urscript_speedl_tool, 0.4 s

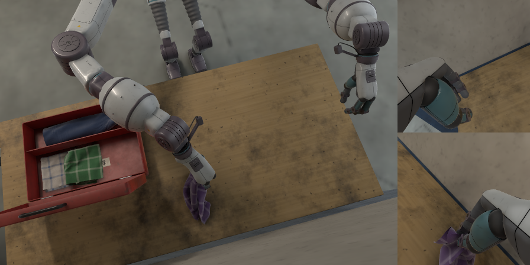R -19 1067 166, 3 100 -6, 58 -7 -81, 0, tips 20 46 154, 30 63 155, 5 63 154. L 507 1026 418, -10 98 -18, -30 14 94, 23, tips 21 -36 153, 30 -80 155, 6 -79 155. Base. Camera 2020, -3 96 29, 100 4 0

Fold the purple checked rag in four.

speedl(in_tool([0.044, 0.007, -0.109, -0.08, 0.06, 0.13]), a=5) # right
rq_move(254) # right
set_thumb([0.000, 0.000, 0.000]) # right
set_index([0.000, 0.000, 0.000]) # right
set_middle([0.000, 0.000, 0.000]) # right
speedl(in_tool([0.051, -0.004, -0.045, -0.03, 0.35, -0.06]), a=5) # left
rq_move(198) # left
set_thumb([0.000, 0.003, 0.000]) # left
set_index([0.000, -0.002, 0.000]) # left
set_middle([0.000, -0.003, 0.000]) # left
set_base([0.000, 0.000, 0.000])
